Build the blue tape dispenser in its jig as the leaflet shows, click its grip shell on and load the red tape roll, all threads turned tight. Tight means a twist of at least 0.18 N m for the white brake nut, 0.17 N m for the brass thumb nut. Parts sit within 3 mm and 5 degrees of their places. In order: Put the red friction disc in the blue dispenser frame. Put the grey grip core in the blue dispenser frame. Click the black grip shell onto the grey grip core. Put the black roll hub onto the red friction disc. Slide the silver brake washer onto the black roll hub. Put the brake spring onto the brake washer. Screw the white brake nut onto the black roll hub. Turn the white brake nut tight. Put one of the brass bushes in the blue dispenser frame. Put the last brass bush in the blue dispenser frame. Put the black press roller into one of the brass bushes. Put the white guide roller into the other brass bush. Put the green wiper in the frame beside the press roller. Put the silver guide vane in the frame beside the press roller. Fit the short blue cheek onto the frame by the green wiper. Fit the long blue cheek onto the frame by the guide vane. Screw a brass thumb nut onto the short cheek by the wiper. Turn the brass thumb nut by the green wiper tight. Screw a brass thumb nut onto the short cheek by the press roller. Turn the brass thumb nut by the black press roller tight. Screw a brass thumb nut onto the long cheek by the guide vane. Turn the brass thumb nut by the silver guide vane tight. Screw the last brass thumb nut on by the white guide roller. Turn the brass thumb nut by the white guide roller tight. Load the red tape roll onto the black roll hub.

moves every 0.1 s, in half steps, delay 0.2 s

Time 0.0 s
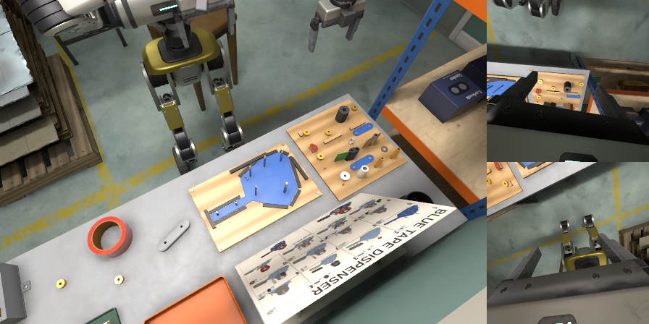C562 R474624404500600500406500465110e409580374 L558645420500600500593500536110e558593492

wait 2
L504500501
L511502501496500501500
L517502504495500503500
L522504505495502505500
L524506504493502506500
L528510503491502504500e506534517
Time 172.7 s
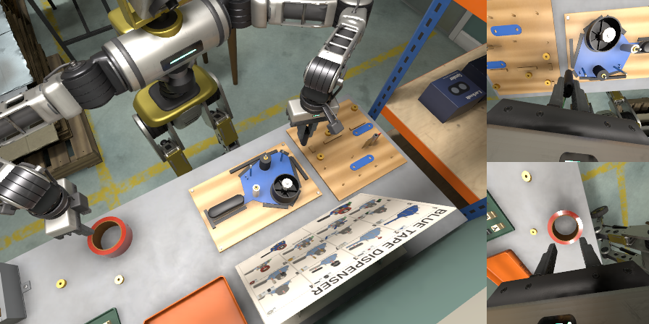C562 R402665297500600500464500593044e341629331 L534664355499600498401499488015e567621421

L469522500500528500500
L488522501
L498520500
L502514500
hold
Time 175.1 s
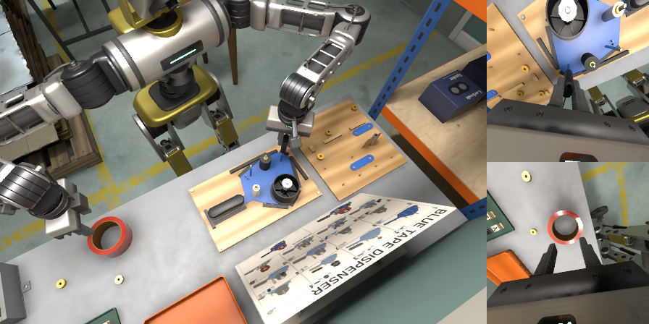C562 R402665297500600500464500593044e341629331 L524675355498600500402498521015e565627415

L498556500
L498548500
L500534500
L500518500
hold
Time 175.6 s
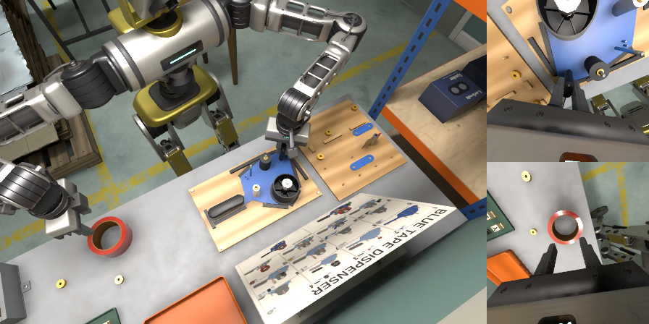C562 R402665297500600500464500593044e341629331 L524688355498600500402498521015e565633415

hold
hold
L500500500500500500513
hold
hold
hold
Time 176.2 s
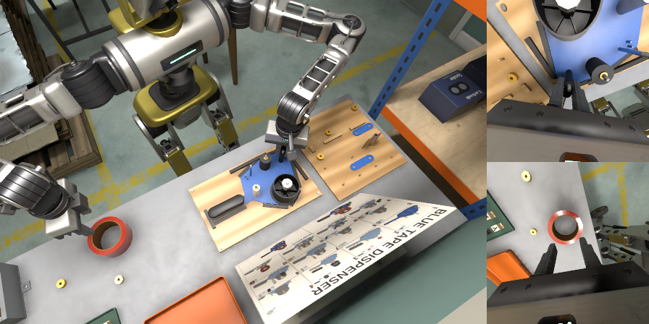C562 R402665297500600500464500593044e341629331 L524690355498600500402498521028e565634415

L500488500
L500464500
L502436500500496500500
L506410500500492500500e504450501
L519412503500470500500
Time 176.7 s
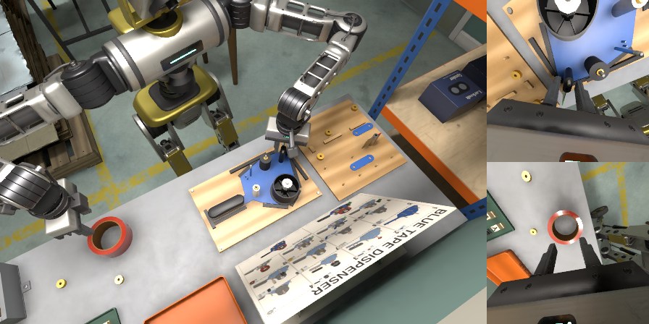C562 R402665297500600500464500593044e341629331 L524684355497600500402497520028e565632415

L537436507500434500500
L549464508502410500500
L554482509502404500500
L551494508500406500500
L551500508500406500500e506496532
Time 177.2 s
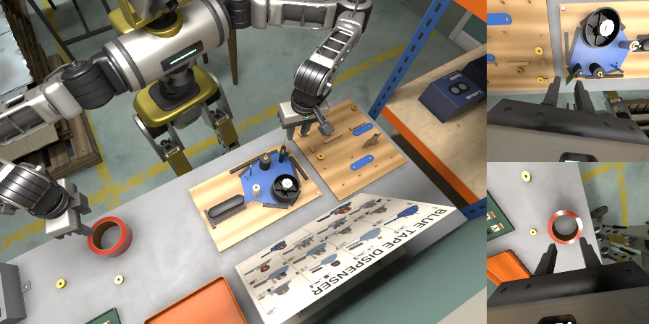C562 R402665297500600500464500593044e341629331 L534666357498600499409498459028e567623421

Re500500500 L549502508502404500500e504494526
L548502509502404500500e501492522
Re501506498 L545500507502406500500
L543496508500406498500
L542500510500406498500
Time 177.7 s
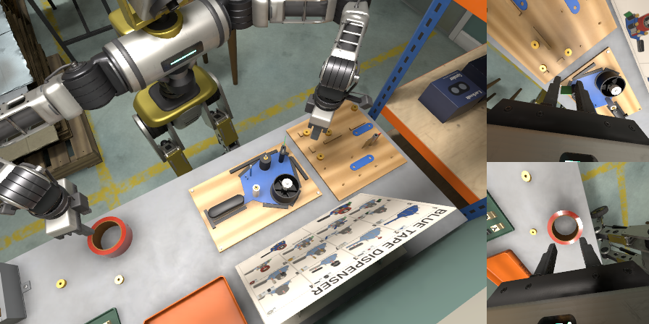C562 R402665297500600500464500593044e341630330 L546667359499600499469498405028e568622427

L544502510502404500500
L543500506502404501500
L541500506500406500500
L541500508500406500500
L541500508500406500500
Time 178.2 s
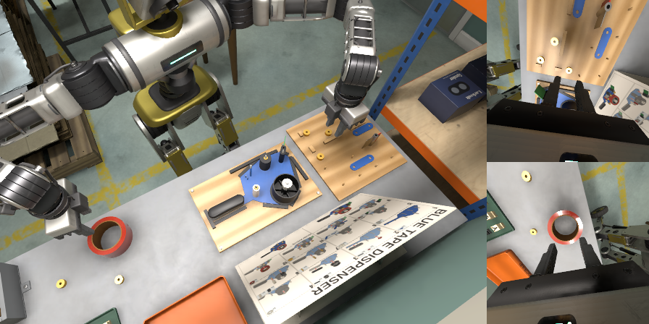C562 R402665297500600500464500593044e341629330 L559666361501600499564499423028e568621433

L541500506500406500500
L541500508500404500500e500496508
L541500508500404500500e500494508
L541500508500406500500e500494506
L541502508502406500500
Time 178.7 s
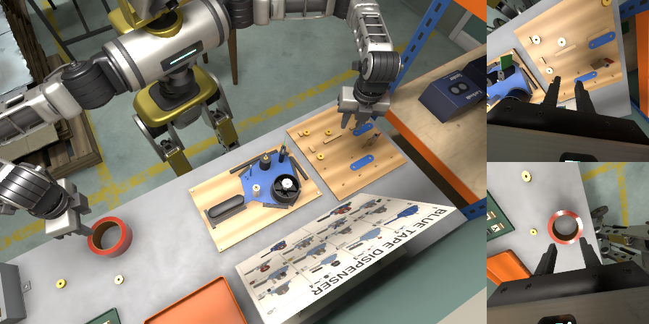C562 R402665297500600500464500593044e341629331 L571666363500600500600500504028e568621435

L543500508500404500500
L543500508500404500500
L545500507500406500500
L547504507500406500500
L548510509500406500500e500496498
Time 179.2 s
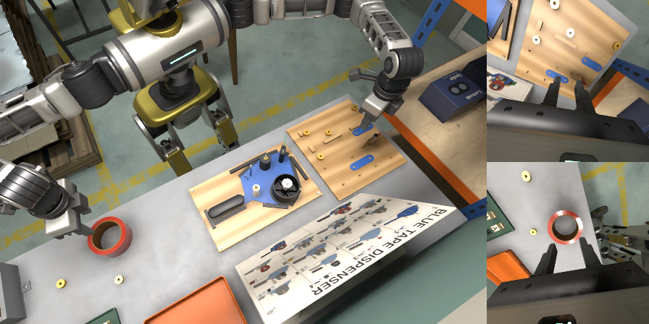C562 R402665297500600500464500593044e341629331 L583666366500600501558500581028e568622435

L543522508500406498500
L539536507500404498500
L528548505500414500500
L513550503500430500500
L502542501500454498500
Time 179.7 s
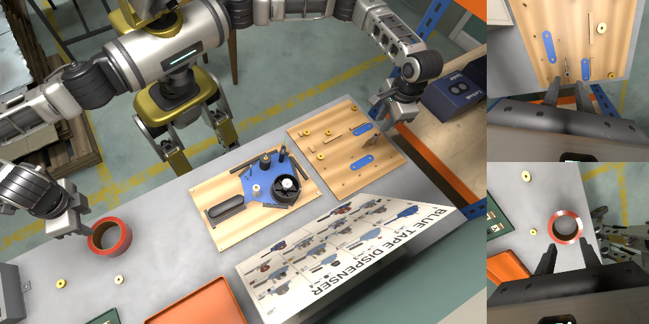C562 R402665297500600500464500593044e341629330 L594673367499600500480500598028e568623435

L500532500500480498500
L500522500
L500512500
hold
L500502500
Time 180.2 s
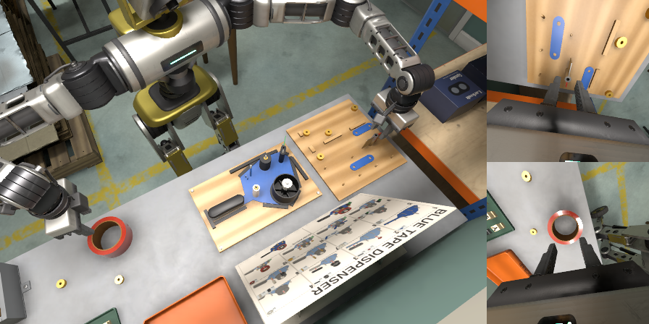C562 R402665297500600500464500593044e341629330 L595682368500600500453500588028e568627435

hold
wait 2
L500518500500498500500
L500538500
L500542500500498500500
L500534500e500508498
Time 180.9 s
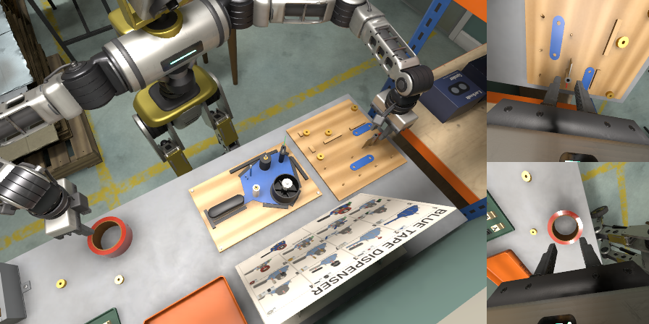C562 R402665297500600500464500593044e341629330 L595685368500600500453500588028e568629435

L500520500e501500496
hold
hold
hold
L500498500500500500480
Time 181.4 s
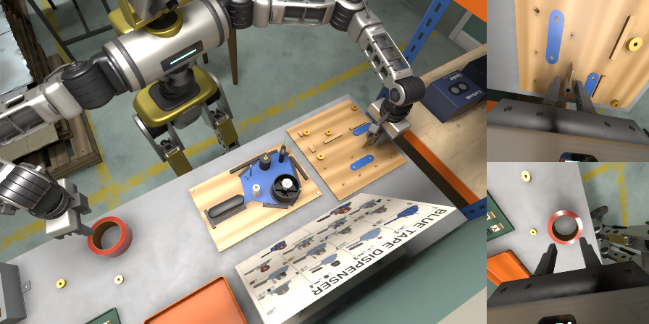C562 R402665297500600500464500593044e341629331 L595692368500600500452500588028e568629434

hold
hold
hold
L500496500
L500480500
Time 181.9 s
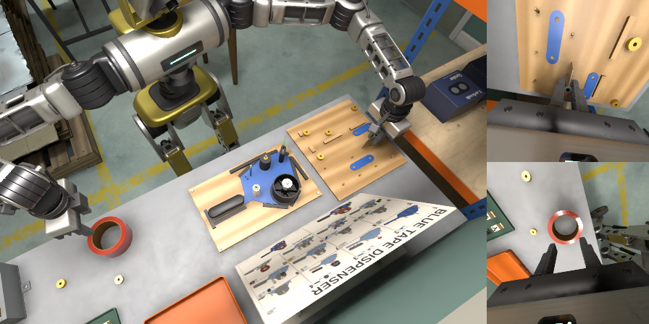C562 R402665297500600500464500593044e341629331 L595691368500600500452500588013e568629434

L500456500
L500424500
L496402499500502500500
L473400492500520500500
L449414486500542500500
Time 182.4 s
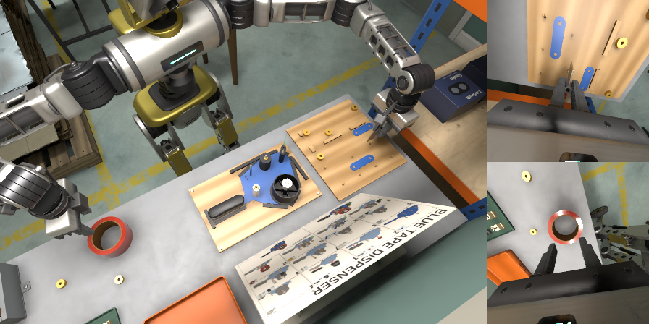C562 R402665297500600500464500593044e341629330 L594675367500600500453500588013e568624435

L422448476500564500500e499478496
L400482472502580500500e499484488
L398498470502586500500
L402500473500588502500
L409500473500590502500
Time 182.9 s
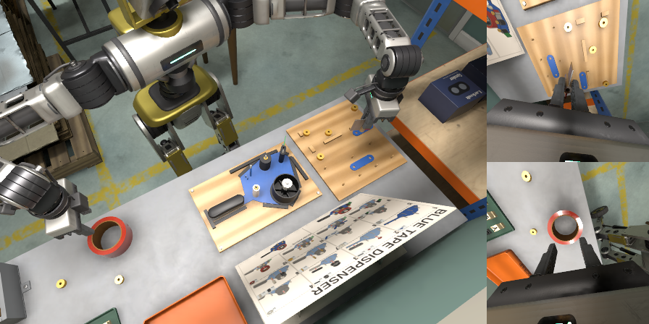C562 R402665297500600500464500593044e341629331 L572663361501600500514500599013e568620433

L411500475500590502500
L413500474499590502500
L415500474498590500500e495496462
L416502476500590500500e494496458
L416500476500590500500e490496451
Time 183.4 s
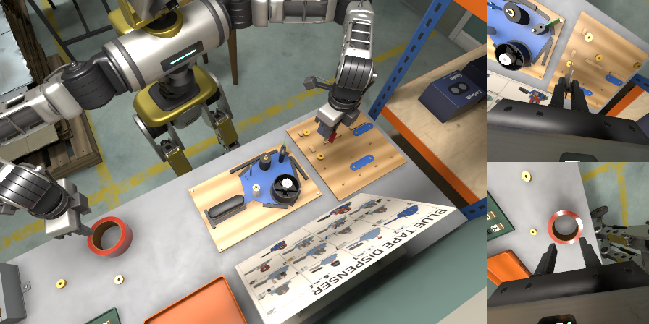C562 R402665297500600500464500593044e341629330 L548663354500600499585500553013e567620423

L413500474499590502500
L411500473499590502500
L407500474500590500500
L402500473500588500500
L398500470498584500500
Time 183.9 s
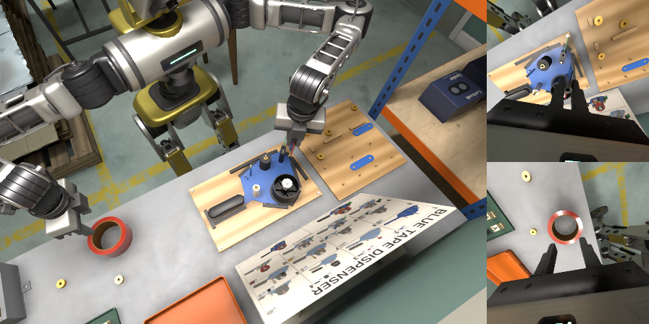C562 R402665297500600500464500593044e341629331 L523663347499600499595501469013e562620407

L400504472499576502500e459498428
L427514479500554502500e466500447
L456522488500532500500
L480522495498514500500
L496520499
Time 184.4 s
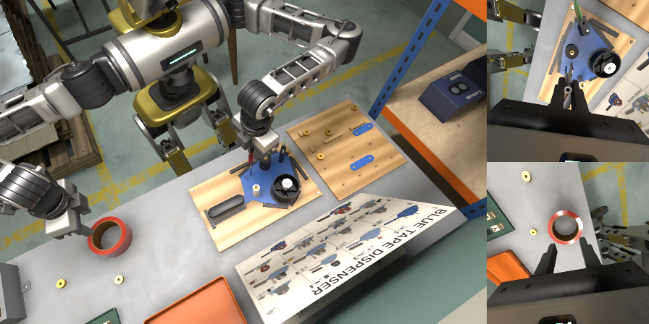C562 R402665297500600500464500593044e341629331 L500666341498600500560501420013e553621391

L502516500
L500510500
L500504500
hold
hold
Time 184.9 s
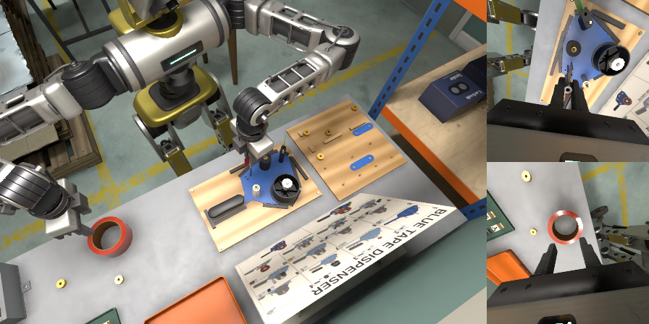C562 R402665297500600500464500593044e341629330 L500670341498600499559501419013e553623390

L500502500
L500506500
L500510500
L500510500
L500510500
L500508500
L500508500
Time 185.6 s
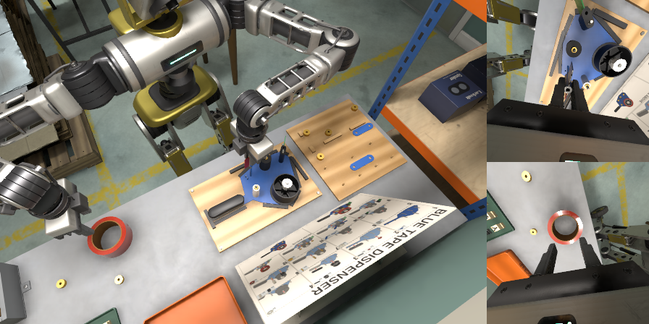C562 R402665297500600500464500593044e341629330 L500672341498600499559501420013e553624391

L500508500
L500506500
hold
hold
hold
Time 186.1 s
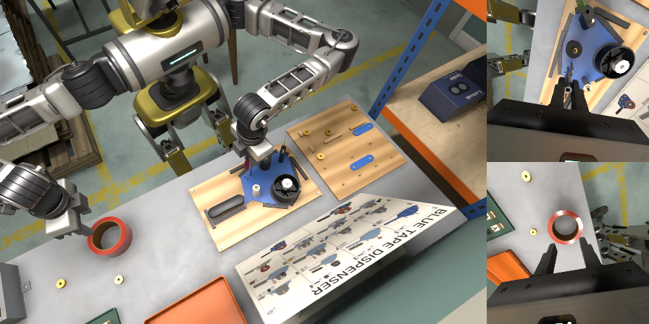C562 R402665297500600500464500593044e341629331 L500674341498600499559501420013e553625391

L500510500
L500520500
L500514500
hold
hold
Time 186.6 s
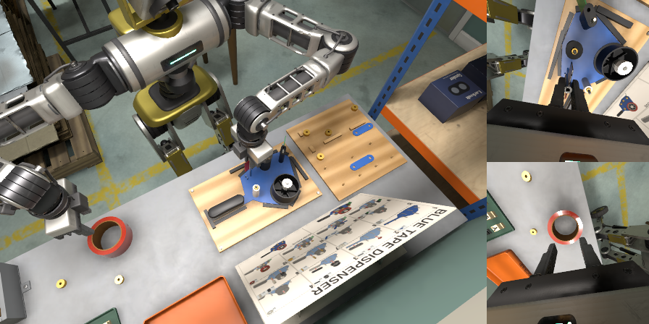C562 R402665297500600500464500593044e341629331 L500676341498600499559501420013e553626391

L500514500
L500532500
L500544500
L498548500
L498540500
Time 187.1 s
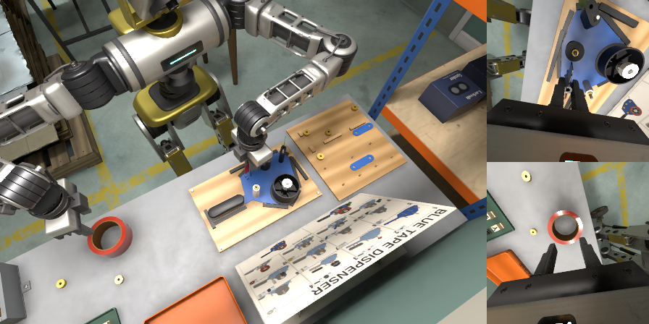C562 R402665297500600500464500593044e341629331 L500682341498600500559501420013e553630391

L500528500
L500514500
hold
hold
L500500500502500500521
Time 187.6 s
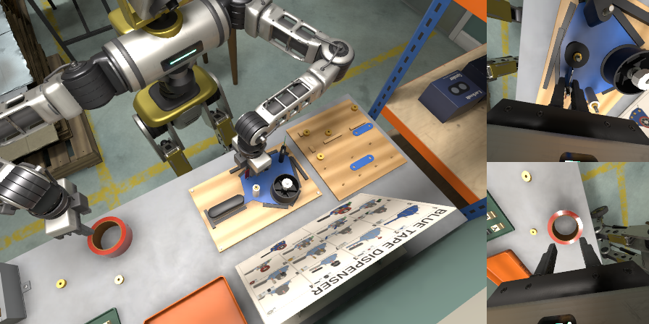C562 R402665297500600500464500593044e341629331 L500689341498600499559501420013e553633391

hold
hold
hold
L500496500
L500478500
L505458503500498500500
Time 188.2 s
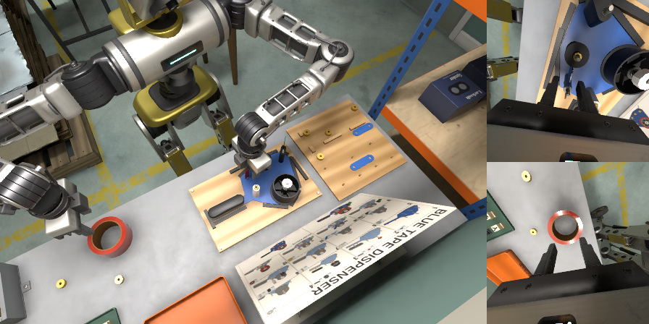C562 R402665297500600500464500593044e341629331 L500689341498600500559501420034e553633391

L527440516500492500500e520462524
L551432532500484500500
L574450547500462500500
L588478556500440500500
L596494560500426500500
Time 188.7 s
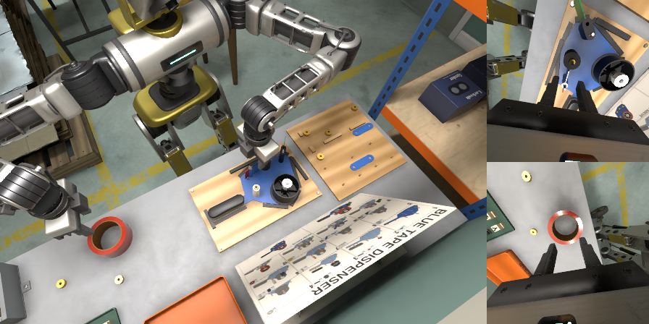C562 R402665297500600500464500593044e341629331 L507675346498600499567501426034e560625401

L598498562502418500500
L595500559502414500500
L592500555502412500500e516492595
L591500551502410500500
L590500545502410500500
